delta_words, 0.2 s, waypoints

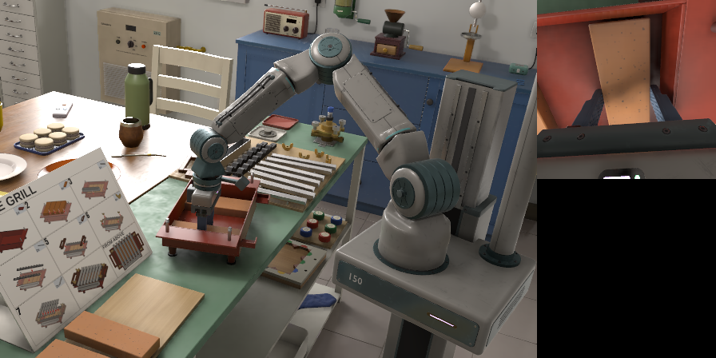R -99 742 1258, 0 100 0, -14 0 -99, 62. Base. Camera 802, 3 43 90, 100 -7 0

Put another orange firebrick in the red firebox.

R right 1 cw 1 open 10 B500500500
